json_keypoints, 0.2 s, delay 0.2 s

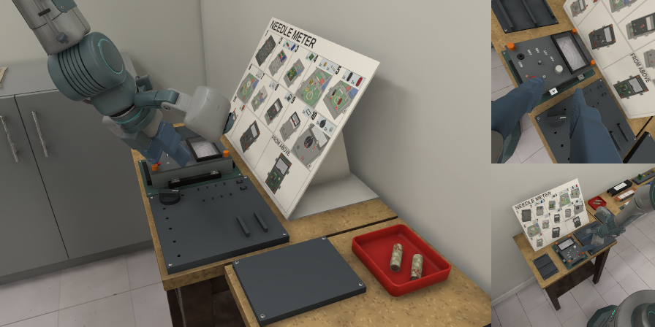R 528 -154 73, 54 18 -82, 51 -84 15, 48. Base. Camera 282 -766 431, 46 73 -50, 84 -55 -3
{"arm": {"points": [463.0, -175.7, 171.1, 510.6, -125.3, 67.4, 545.6, -182.8, 77.9]}, "base": [0.0, 0.0, 0.000]}

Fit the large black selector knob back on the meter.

{"arm": {"points": [479.0, -186.5, 175.5, 493.2, -145.6, 58.5, 538.2, -196.2, 66.1]}}
